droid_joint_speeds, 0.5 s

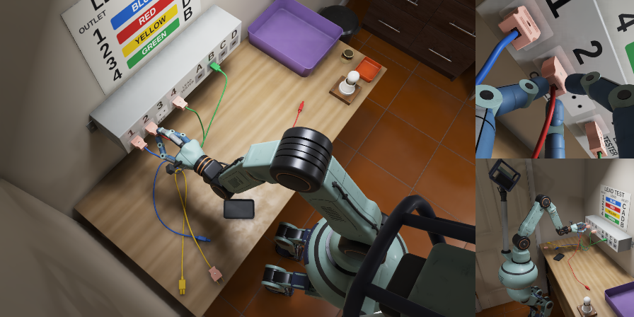R joints 3 25 126 17 -67 55, 597 -102 1041, 94 -32 -7, -25 -83 49, 18, tips 0 -15 146, 17 10 147, -14 8 146. Torso joints 242. Base. Camera 267 280 1978, 9 -38 -92, -94 -33 4

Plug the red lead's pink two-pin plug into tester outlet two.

[-0.04, -0.14, 0.16, 0.04, 0.02, -0.03, 0.73, 0.000, -0.022, 0.000, 0.016, 0.009, -0.002, -0.019, 0.010, -0.001, 0.000, 0.000, 0.000, 0.000]
